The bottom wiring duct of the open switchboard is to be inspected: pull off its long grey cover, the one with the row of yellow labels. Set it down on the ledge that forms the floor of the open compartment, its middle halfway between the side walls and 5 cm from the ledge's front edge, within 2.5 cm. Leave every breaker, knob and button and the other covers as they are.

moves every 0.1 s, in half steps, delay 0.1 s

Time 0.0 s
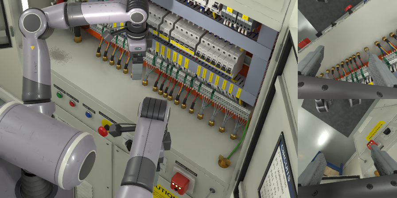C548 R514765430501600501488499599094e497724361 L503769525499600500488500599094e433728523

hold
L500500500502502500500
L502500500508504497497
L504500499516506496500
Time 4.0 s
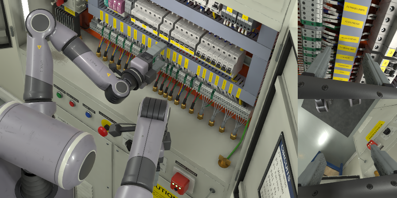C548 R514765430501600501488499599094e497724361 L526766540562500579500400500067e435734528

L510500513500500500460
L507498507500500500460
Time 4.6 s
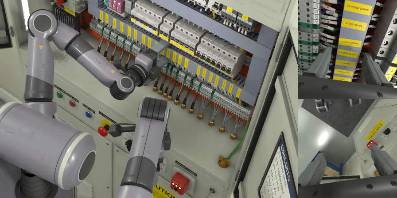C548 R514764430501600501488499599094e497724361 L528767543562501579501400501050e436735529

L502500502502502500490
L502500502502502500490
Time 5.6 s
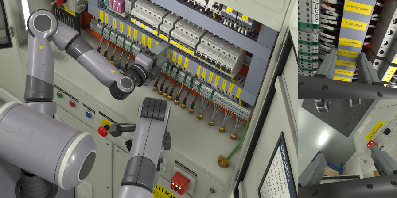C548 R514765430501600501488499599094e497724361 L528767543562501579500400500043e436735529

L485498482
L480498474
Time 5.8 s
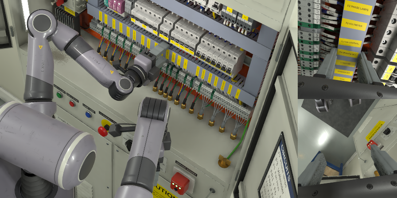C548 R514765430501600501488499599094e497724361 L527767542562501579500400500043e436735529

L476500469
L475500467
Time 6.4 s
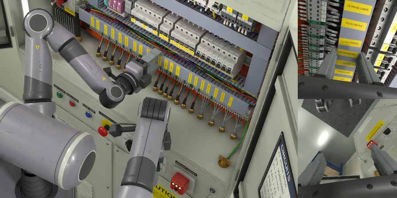C548 R514765430501600501488499599094e497724361 L521767534562500579500400500043e434733527

hold
hold
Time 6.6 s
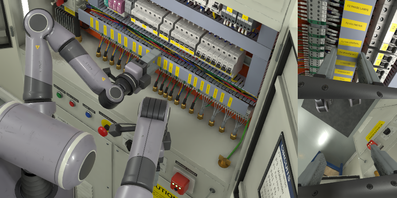C548 R514765430501600501488499599094e497724361 L521767534562500579500400500043e434733527

L498506500496500503500
L494514501491500507500
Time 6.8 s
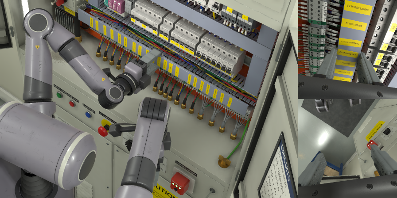C548 R514765430501600501488499599094e497724361 L521767534562500579500400500043e434733527

L488524502482500515500
L482534502474500520500
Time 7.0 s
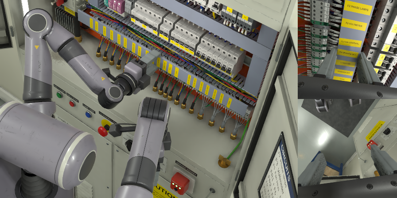C548 R514765430501600501488499599094e497724361 L520768534562504579503400503043e433733527

L480538501471502522500
L480540499469502522500
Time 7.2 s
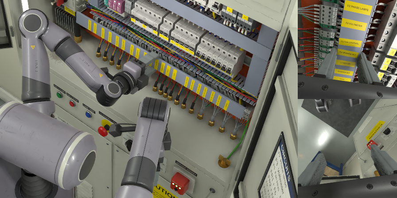C548 R514765430501600501488499599094e497724361 L518771534561516578510401512043e429734528

L478542499469500524500
L478542499469500524500
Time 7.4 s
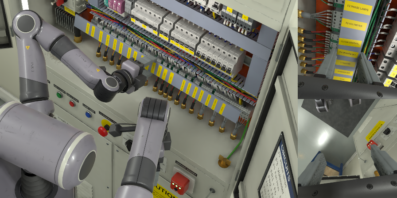C548 R514765430501600501488499599094e497724361 L516776534560529575518404523043e425737529

L477542497469500524500
L477540497469500524500
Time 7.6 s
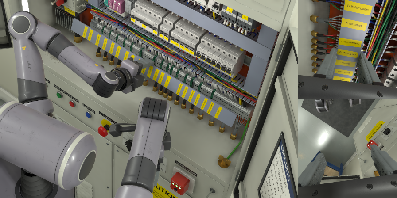C548 R514765430501600501488499599094e497724361 L514780534556543571527410534043e422738529

L475540497469500524500
L475540497469500524500
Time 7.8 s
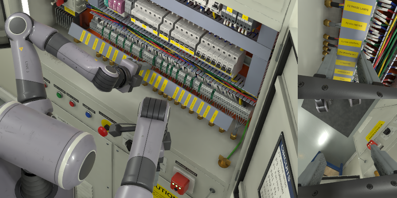C548 R514765430501600501488499599094e497724361 L511785534552556565535417543043e420740530

L475540497469500524500
L475538497469500524500
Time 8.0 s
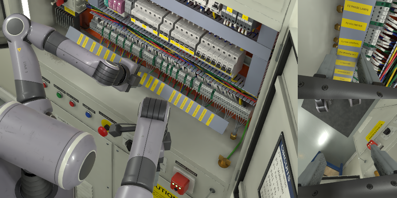C548 R514765430501600501488499599094e497724361 L509789533546567558542426553043e418741531

L475538495469498524500
L475538495471498524500
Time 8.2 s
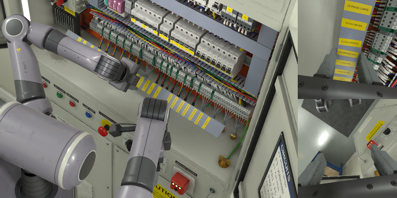C548 R514765430501600501488499599094e497724361 L506793533540577550548436560043e417743532

L473538496471500524500
L473536496469500524500
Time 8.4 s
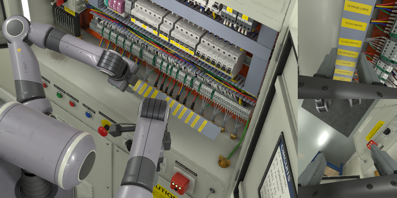C548 R514765430501600501488499599094e497724361 L503797532532585541553448567043e417745533

L473536494469500524500
L475536493469500522500
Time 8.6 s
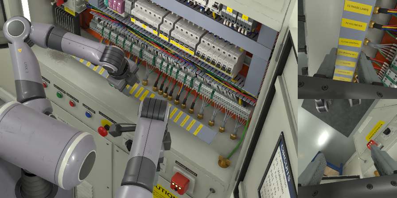C548 R514765430501600501488499599094e497724361 L500801532524592531557461572043e417747534

L479534495472500520500
L484534498476500519500
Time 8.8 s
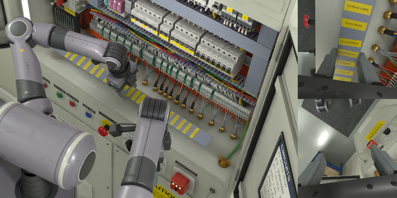C548 R514765430501600501488499599094e497724361 L498805531516597520560474576043e418749535

L490534499482500517500
L496532499487500510500
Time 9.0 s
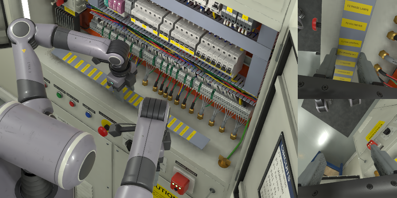C548 R514764430501600501488499599094e497724361 L496808531509599511561486578043e420751536

L500524498493500505500e511504505
L500516500496500503514
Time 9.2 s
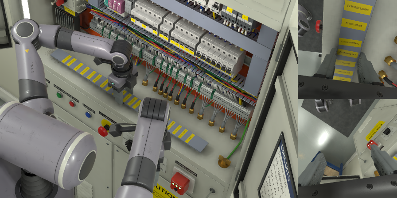C548 R514765430501600501488499599094e497724361 L495812531505600506562492578043e421753538

L500510502498500502500
hold
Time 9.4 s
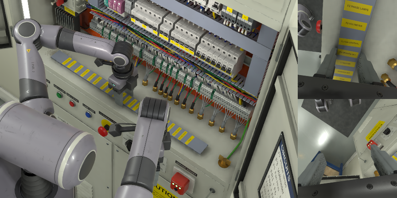C548 R514764430501600501488499599094e497724361 L495814531504600504562494578043e422753538

L500502500
hold
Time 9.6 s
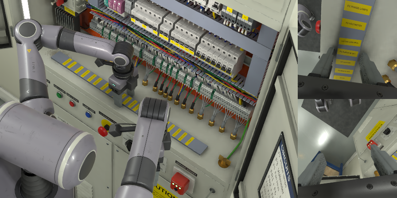C548 R514765430501600501488499599094e497724361 L495814531503600504562495578057e422753538

hold
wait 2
L500494498
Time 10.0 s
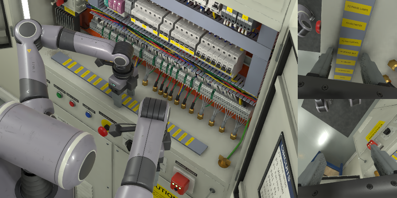C548 R514765430501600501488499599094e498724361 L495814531503600504562495578057e422753538

L497484496500500500506
L493468491504500497500
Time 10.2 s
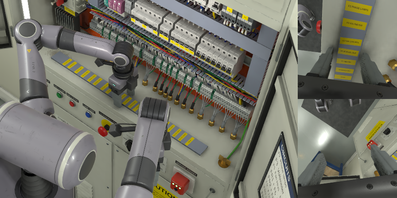C548 R514765430501600501488499599094e498724361 L495814531503600504562495578057e422753538

L485454480507500495518
L473446463513500490500
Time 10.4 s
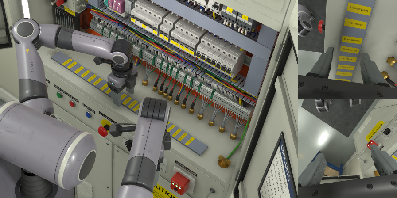C548 R514765430501600501488499599094e498724361 L494810530504600506562493578057e421752537

L461446453518500485524
L456448445520500483500
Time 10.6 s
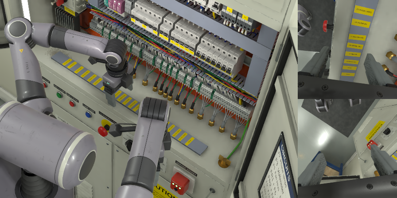C548 R514765430501600501488499599094e497724361 L491804525509599511562486577088e417749535

L458452447518500485505
L468464460515500490500
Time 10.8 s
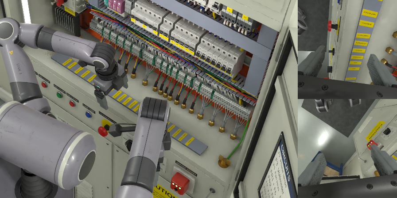C548 R514764430501600501488499599094e498724361 L486799520515597518560476576094e410746531

L478478473509500493500
L490490487
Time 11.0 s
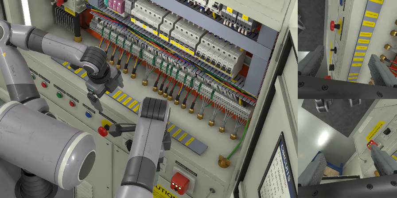C548 R514765430501600501488499599094e498724361 L483795516518595523559470575094e406744527

hold
hold
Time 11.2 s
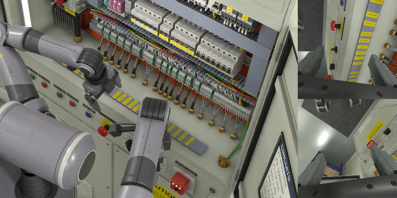C548 R514765430501600501488499599094e498724361 L482794515520595524559469575094e404744526

L502500500500500500500
L500500500
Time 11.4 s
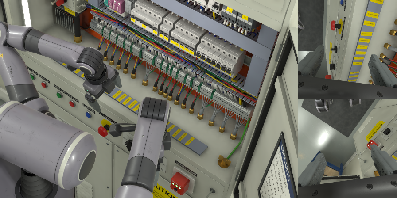C548 R514765430501600501488499599094e497724361 L483794515519595524559469575094e404744526

hold
hold
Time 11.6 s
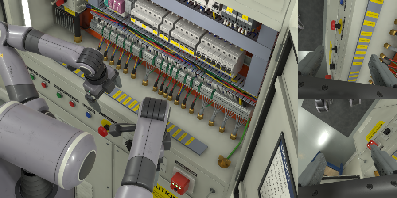C548 R514765430501600501488499599094e497724361 L483794515519595524559469575094e404744526

hold
hold
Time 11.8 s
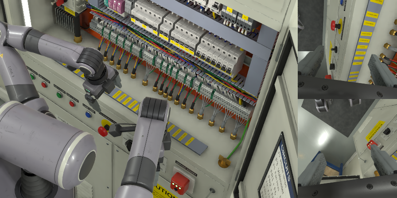C548 R514765430501600501488499599094e497724361 L483794515519595524559469575094e404744526

hold
hold
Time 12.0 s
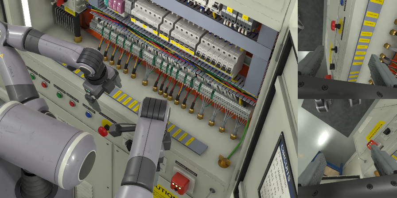C548 R514765430501600501488499599094e498724361 L483794515519595524559469575094e404744526

done
